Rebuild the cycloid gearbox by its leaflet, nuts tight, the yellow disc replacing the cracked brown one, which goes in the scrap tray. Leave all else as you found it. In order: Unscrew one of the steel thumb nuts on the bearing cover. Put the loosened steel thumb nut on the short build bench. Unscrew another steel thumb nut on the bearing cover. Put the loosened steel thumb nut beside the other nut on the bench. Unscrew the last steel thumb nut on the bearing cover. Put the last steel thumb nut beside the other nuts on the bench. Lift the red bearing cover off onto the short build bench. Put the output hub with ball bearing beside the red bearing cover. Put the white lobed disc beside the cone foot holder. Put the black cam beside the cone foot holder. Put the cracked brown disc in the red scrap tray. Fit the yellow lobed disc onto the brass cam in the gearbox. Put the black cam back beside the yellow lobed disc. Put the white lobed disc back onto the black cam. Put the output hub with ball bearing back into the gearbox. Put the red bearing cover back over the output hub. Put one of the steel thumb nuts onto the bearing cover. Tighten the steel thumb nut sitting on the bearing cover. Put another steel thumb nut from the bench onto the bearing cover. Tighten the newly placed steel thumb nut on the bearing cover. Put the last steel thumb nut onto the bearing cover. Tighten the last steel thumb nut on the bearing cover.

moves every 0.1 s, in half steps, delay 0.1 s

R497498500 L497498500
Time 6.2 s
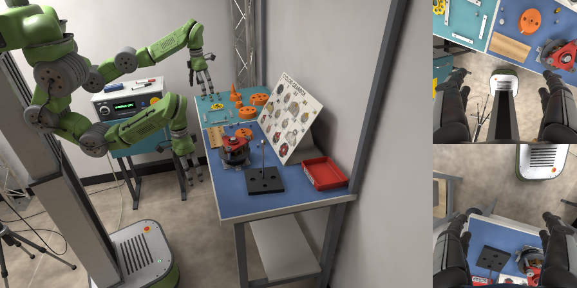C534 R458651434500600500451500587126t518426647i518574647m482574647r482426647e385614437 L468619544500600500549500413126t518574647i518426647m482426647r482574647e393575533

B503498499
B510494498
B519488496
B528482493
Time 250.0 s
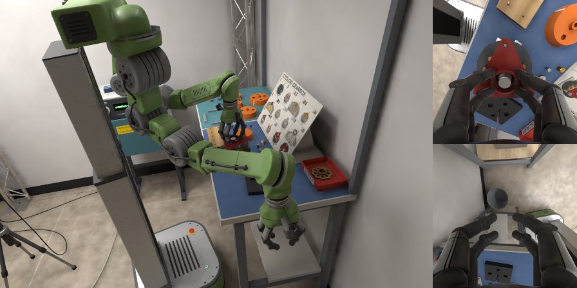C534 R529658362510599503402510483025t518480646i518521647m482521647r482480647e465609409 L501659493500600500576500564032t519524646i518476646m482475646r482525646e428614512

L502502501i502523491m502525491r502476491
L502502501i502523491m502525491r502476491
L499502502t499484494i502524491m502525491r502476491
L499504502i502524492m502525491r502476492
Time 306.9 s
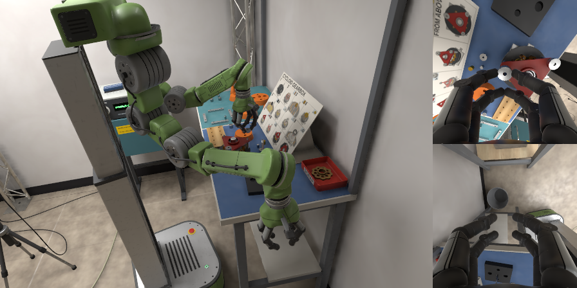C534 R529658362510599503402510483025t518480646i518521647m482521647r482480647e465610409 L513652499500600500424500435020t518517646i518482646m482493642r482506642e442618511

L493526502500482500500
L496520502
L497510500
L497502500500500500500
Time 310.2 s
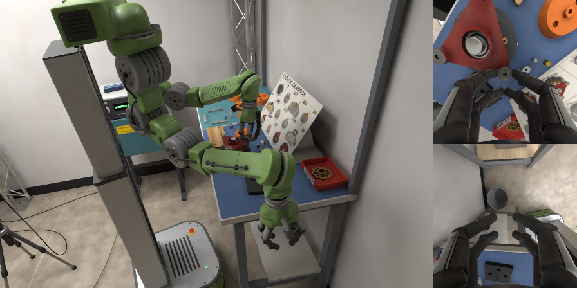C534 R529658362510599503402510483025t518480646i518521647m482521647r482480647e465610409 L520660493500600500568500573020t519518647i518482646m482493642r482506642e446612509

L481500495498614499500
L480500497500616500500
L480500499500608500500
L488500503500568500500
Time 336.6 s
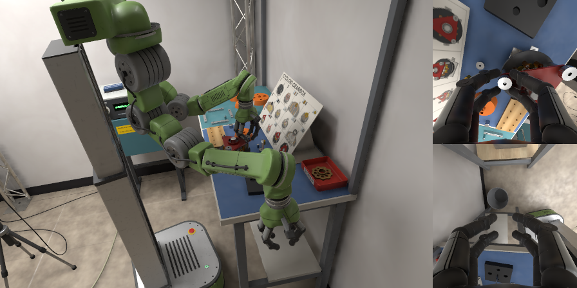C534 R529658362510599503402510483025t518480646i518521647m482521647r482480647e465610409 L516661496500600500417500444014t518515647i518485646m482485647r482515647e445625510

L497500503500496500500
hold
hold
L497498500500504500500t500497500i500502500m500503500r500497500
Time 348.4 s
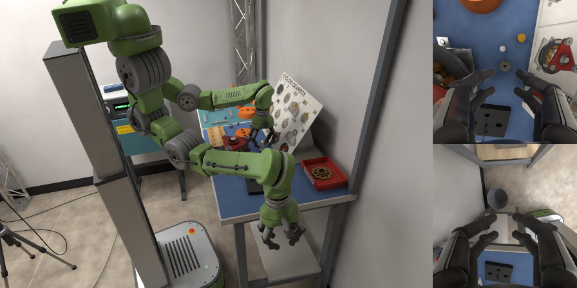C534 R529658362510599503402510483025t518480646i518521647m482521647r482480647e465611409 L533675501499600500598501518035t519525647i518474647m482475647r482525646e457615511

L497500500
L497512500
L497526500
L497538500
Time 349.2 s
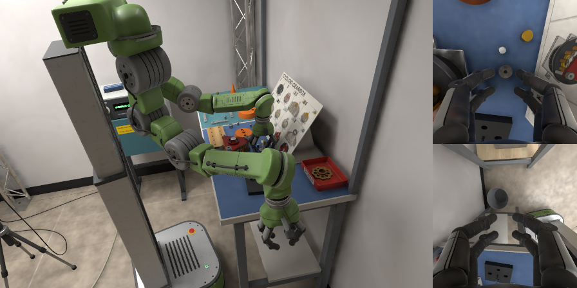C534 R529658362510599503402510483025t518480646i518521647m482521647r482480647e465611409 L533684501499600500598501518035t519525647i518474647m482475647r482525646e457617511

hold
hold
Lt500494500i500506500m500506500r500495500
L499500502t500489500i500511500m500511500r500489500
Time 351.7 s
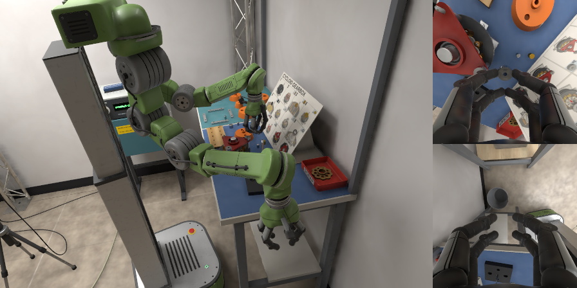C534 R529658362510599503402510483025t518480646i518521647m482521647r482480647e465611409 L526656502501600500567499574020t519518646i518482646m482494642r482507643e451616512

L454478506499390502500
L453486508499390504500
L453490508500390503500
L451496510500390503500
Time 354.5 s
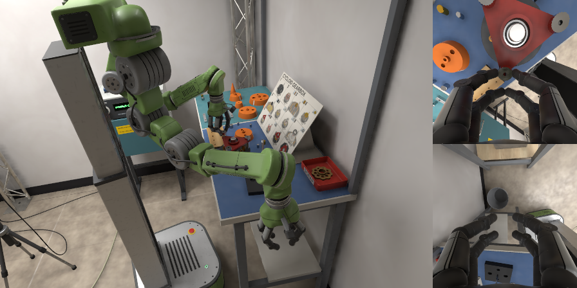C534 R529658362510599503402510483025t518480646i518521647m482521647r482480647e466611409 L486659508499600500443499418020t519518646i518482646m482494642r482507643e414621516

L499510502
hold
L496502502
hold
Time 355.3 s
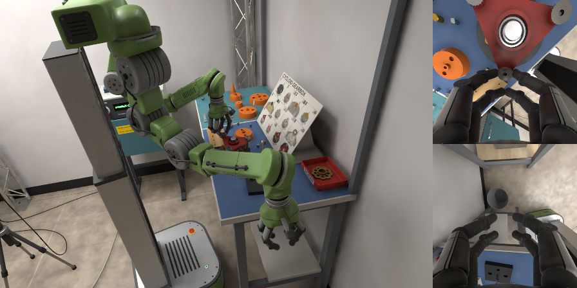C534 R529658362510599503402510483025t518480646i518521647m482521647r482480647e466611409 L487660509500600500422500437020t519518646i518482646m482494642r482507643e414622516

L512500507500602500500
L512500504500600500500
L512498502500600500500
L511498499498600499500
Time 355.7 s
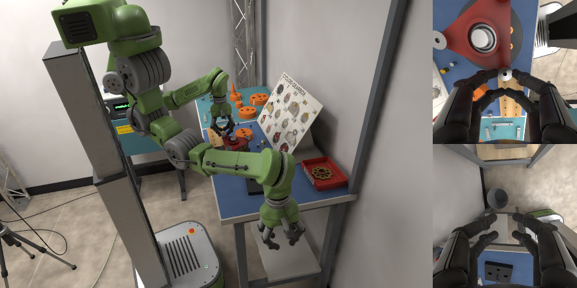C534 R529658362510599503402510483025t518480646i518521647m482521647r482480647e466611409 L490660510500600500400500498020t519518646i518482646m482494642r482507643e416619516

L511500496498602499500
L511500493500602500500
L509498492500602500500
L506498489500600500500
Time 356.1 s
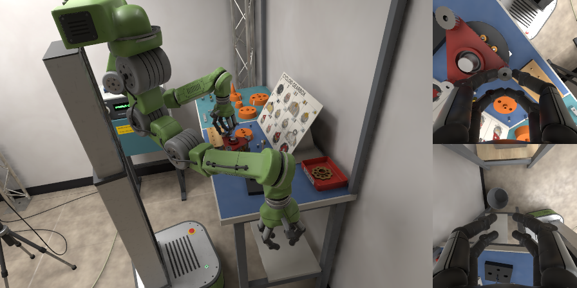C534 R529658362510599503402510483025t518480646i518521647m482521647r482480647e466611409 L493660509499600500432500573020t519518646i518482646m482494642r482507643e419615516

Re500502500 L504500488501594498500e503478497
L501500493500560497500
L497500497498522499500
hold
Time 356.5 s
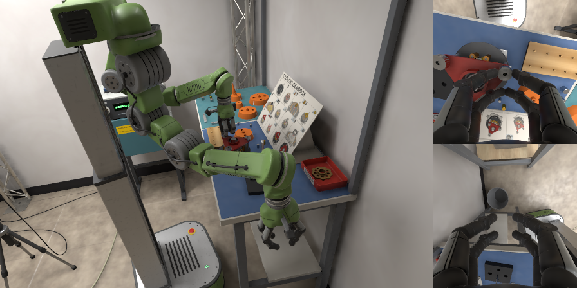C534 R529658362510600503402510483025t518480646i518521647m482521647r482480647e466611409 L494660507500600500470500595020t519518646i518481646m482494642r482507643e419612516

L497498500500500500500
hold
Lt500492497i500512496m500502499r500497499
L496500502500498500500t500497499i500504499m500501500r500499500
L496500502500496500500t500501500i500499500m500499500r500501500
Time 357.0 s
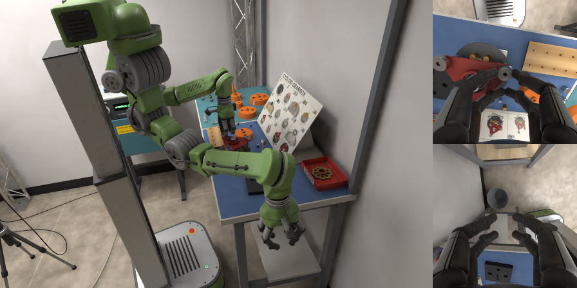C534 R529658362510599503402510483025t518480646i518521647m482521647r482480647e466611409 L494660507500600500470500595020t519518646i518481646m482494643r482507643e419612516

L496500502500494500500t500501500i500499500m500499500r500501500
L496500502500486500500t500502500i500498500m500498500r500502500
L489498504500452500500t500502500i500498500m500497500r500503500
L483498505500414500500t500502500i500498500
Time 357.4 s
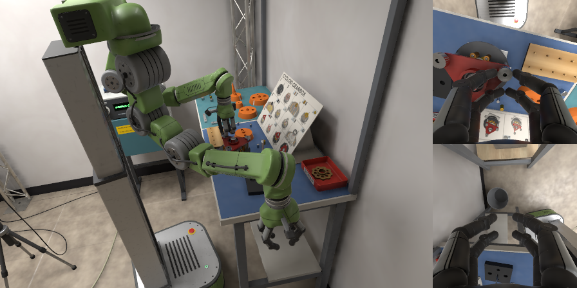C534 R529658362510599503402510483025t518480646i518521647m482521647r482480647e466611409 L494660507500600500454500589026t519520646i518479647m482492643r482509643e418613516

L482500501500394500500i500499500
L483500496500392500500i500501500m500492502r500507502
L486498492500392500500i500501500m500490503r500508503
L490498490500392500500m500491503r500508503
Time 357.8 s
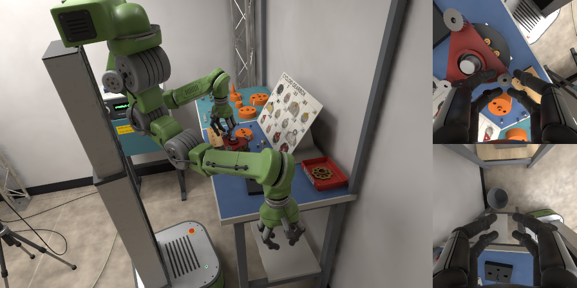C534 R529658362510599503402510483025t518480646i518521647m482521647r482480647e466611409 L491661507500600500408500540027t519522646i518478647m482487644r482514644e417617516

L495498493500390500500m500494502r500506502
L496500499500398500500e503514500
L497500500500436500500
Lm500498500
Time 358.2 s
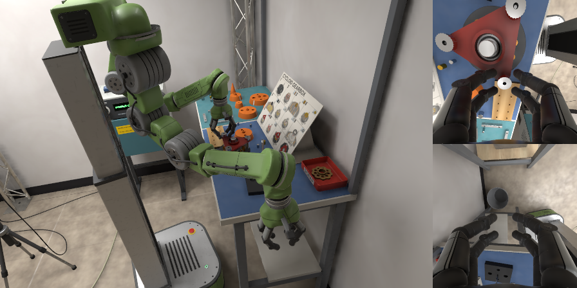C534 R529658362510599503402510483025t518480646i518521647m482521647r482480647e466611409 L490660505500600500406500467027t519522646i518479647m482480646r482521646e417621516

hold
hold
Lt500496500i500505500m500504500r500495500
L499498502500504500500
L497498503498506499500t500496500i500505500
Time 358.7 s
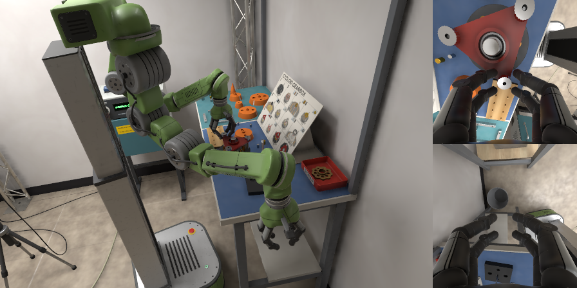C534 R529658362510599503402510483025t518480646i518521647m482521647r482480647e466611409 L490660505500600500407500463023t519520646i518481647m482480646r482519647e417621516

L497500503498506499500t500496500i500505500m500504500r500495500
L497500500500506500500t500496500i500505500m500504500r500495500
L497498500500506500500t500496500i500505500m500504500r500495500
L497498500500506500500t500496500i500505500m500504500r500495500
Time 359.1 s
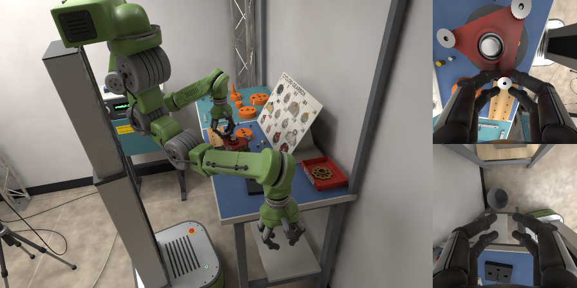C534 R529658362510599503402510483025t518480646i518521647m482521647r482480647e466611409 L490660505500600500405500468011t519514646i518487647m482485646r482513647e417621516

L499500502501506498500t500496500i500505500m500504500r500495500
L499500502501506498500t500496500i500505500m500504500r500495500
L497498500500504500500t500496500i500506500m500504500r500495500
L497498500500504500500t500496500m500504500r500495500
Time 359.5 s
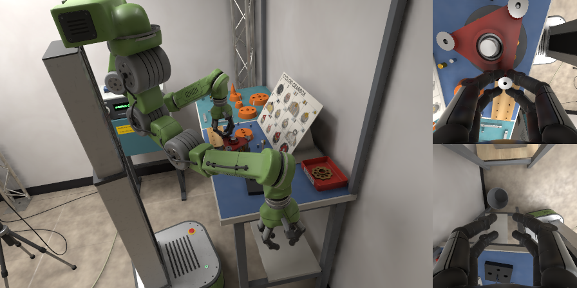C534 R529658362510599503402510483025t518480646i518521647m482521647r482480647e466611409 L490660505500600500404500472001t519509646i518492647m482490646r482508647e417621516

L496500502500514500500t500496500i500501499m500504500
L496500502500552500500t500496500m500504500
L497500500500592500500t500499499i500505498m500501499r500496498
L499500502500612500500t500496498i500511496m500506497r500491496
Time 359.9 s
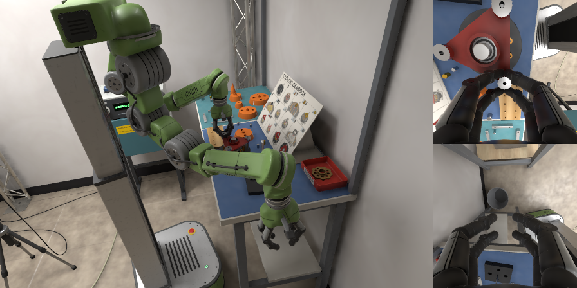C534 R529658362510599503402510483025t518480646i518521647m482521647r482480647e466611409 L490660505500600500400500508000t519505646i518492647m482493647r482506648e417619516

L499500502500616500500t500493497i500516494m500511495r500486494
L497498500500616500500t500491496i500517492m500513494r500485492
L497498500500616500500i500516493
L497498500500616500500
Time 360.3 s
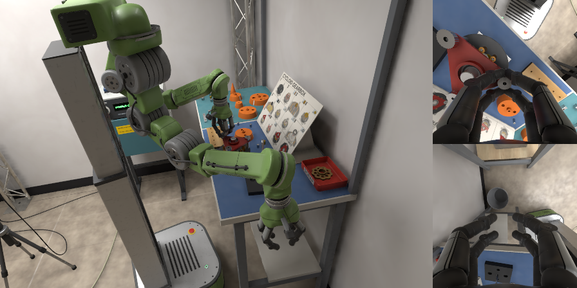C534 R529658362510599503402510483025t518480646i518521647m482521647r482480647e466611409 L490661505500600500432500573000t519505646i518494647m482493646r482505647e416616516

L496498502500616500500r500486493
L497500500500616500500
L497500500500618500500
L496498502500616500500
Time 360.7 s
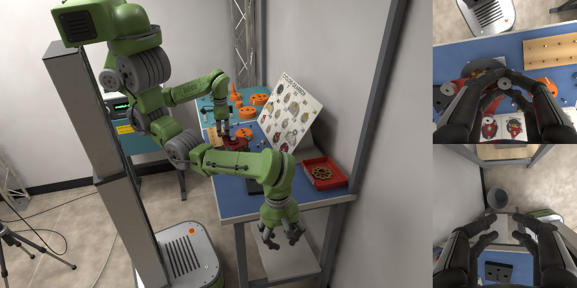C534 R529658362510599503402510483025t518480646i518521647m482521647r482480647e466611409 L490661505500600500511500599000t519505646i518494647m482493646r482504647e415613516

L496498502500616500500
L497500500500616500500e500498500
L497500500500618500500
Re501500498 L496498502500616500500e500504500
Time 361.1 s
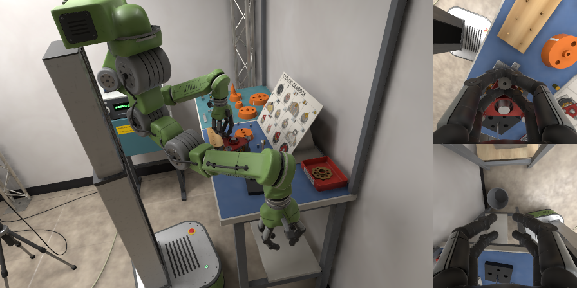C534 R529658362510599502402510483025t518480646i518521647m482521647r482480647e466612409 L490661505500600500582500557000t519505646i518494647m482493646r482504647e415610516

L496498502500616500500
Re500498500 L497500500498618499500e500502500
L496500502498618499500e499502502
R496498502 L497498503500616500500e500504500
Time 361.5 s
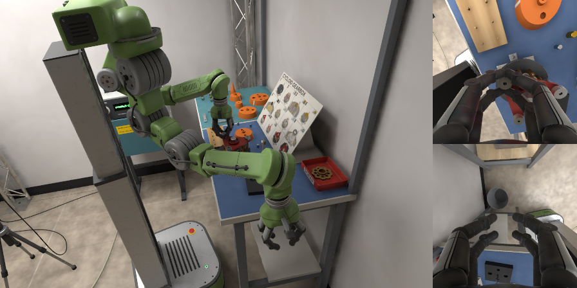C534 R529658362510599503402510483025t518480646i518521647m482521647r482480647e466611409 L490661505500600500593500464000t519505646i518494647m482493646r482505647e415610516

L499498502500616500500
L497500500500616500500
L496500502500616500500
L496498502500616500500
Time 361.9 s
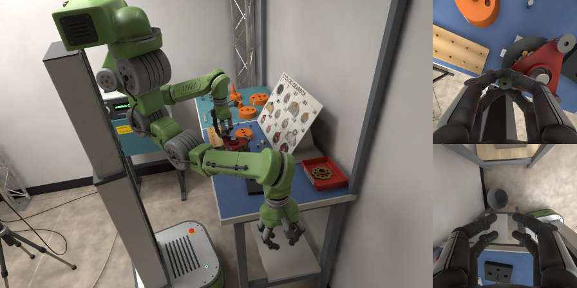C534 R529658362510599503402510483025t518480646i518521647m482521647r482480647e466612409 L490661505500600500544500410000t519505646i518494647m482493646r482505647e415609516

L497498500498610499500
L497500500498570499500
hold
L496500502500504500500t499493497i500513494m500510496r500488495
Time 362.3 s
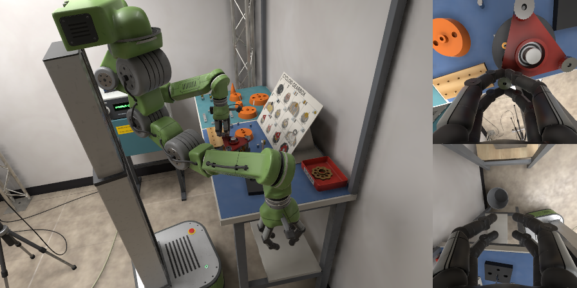C534 R529658362510599503402510483025t518480646i518521647m482521647r482480647e466612409 L490661505500600500483500401000t519505646i518494647m482493646r482505647e414605516

Lt499494498i500511495m500508497r500490496
Lr500490495
Lt500494497i500512494m500509496r500489495
L497500500500498500500t500497498i500507496m500505497r500494496
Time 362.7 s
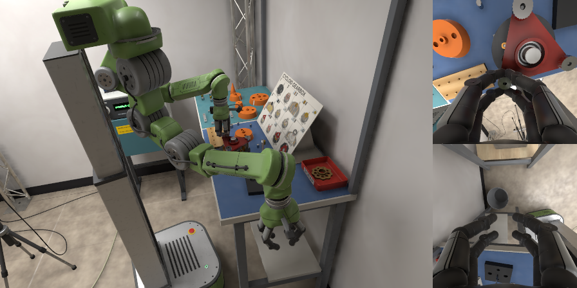C534 R529658362510599503402510483025t518480646i518521647m482521647r482480647e466612409 L490661505500600500483500402000t519506647i518494647m482493646r482505647e414605516

Re500498500 L497500500500488500500t500504499i500498498m500498499r500503498e503514500
L496498502500448500500t500509500i500492500m500493501r500510500
L499498502500406500500i500491500m500493501
L499498502500386500500i500491501m500494501
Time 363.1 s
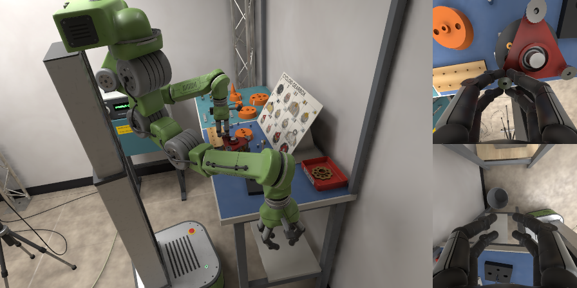C534 R529658362510599503402510483025t518480646i518521647m482521647r482480647e465611409 L490661506500600500519500402008t519513646i518489646m482488646r482512646e414609516

L497498500501382498500
L497498500501380498500i500498500
L497500500500380500500
L499500502500382500500i500501500
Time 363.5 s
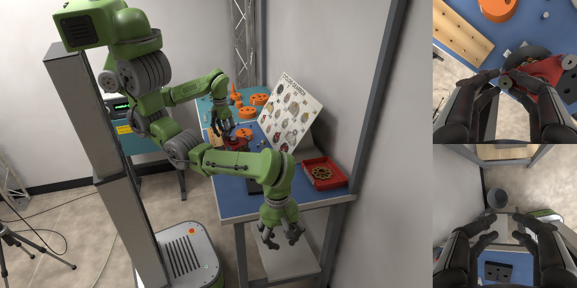C534 R529658362510599503402510483025t518480646i518521647m482521647r482480647e465611409 L490661505500600500582500442014t519515646i518484647m482485647r482515647e415612516

L499498502500382500500
L497498500500382500500
L497500500500382500500
L497500500500380500500
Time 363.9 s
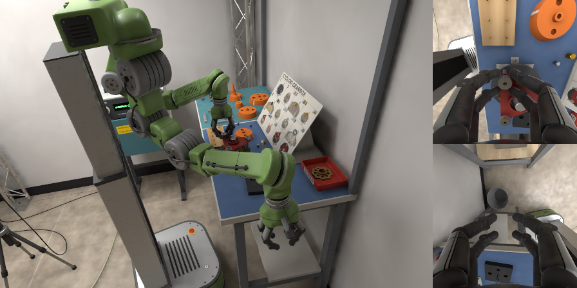C534 R529658362510599503402510483025t518480646i518521647m482521647r482480647e466611409 L490661505500600500597500526014t519515646i518485647m482485647r482515647e416617516

L497500500500382500500
L499498502500382500500e503506500
L499498502500382500500e500496500
L496500502500380500500e500496500
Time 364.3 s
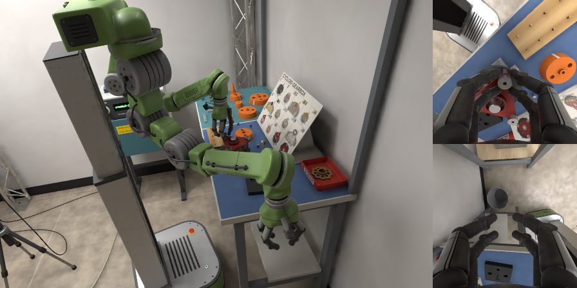C534 R529658362510599503402510483025t518480646i518521647m482521647r482480647e465611409 L490660506500600500543500590014t519515646i518485647m482485647r482515647e417621516

L496502502498380499500e500500500
L497500500498382499500
Re500502500 L497498500500382500500e500500500
L499498502500382500500
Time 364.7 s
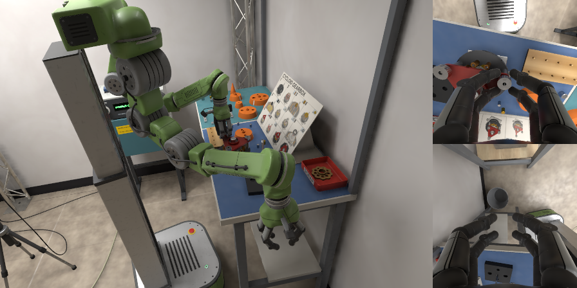C534 R529658362510599503402510483025t518480646i518521647m482521647r482480647e465611409 L490661505500600500457500591014t519515646i518485647m482485647r482515647e417621516

L499500502500382500500
L497500500500382500500
L497498500498382499500
L497498500498380499500
